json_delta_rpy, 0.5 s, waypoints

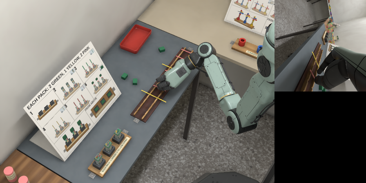R 516 -172 44, 64 -3 -76, 15 98 9, 0, tips 19 43 149, 21 70 150, 8 52 90, -13 48 80. Base. Camera 132 928 1449, 26 -57 -78, -90 -43 1

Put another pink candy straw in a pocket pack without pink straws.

{"arm": {"position": {"x": 0.0, "y": 0.0, "z": -20.0}, "rotation": {"roll": 0.0, "pitch": 0.1, "yaw": -0.1}, "thumb": {"thumb_x": 0.0, "thumb_y": 2.0, "thumb_z": 0.0}, "index": {"index_x": 0.0, "index_y": -2.0, "index_z": 0.0}, "middle": {"middle_x": 0.0, "middle_y": 0.3, "middle_z": -0.8}, "ring": {"ring_x": 0.0, "ring_y": 0.0, "ring_z": -0.8}}}
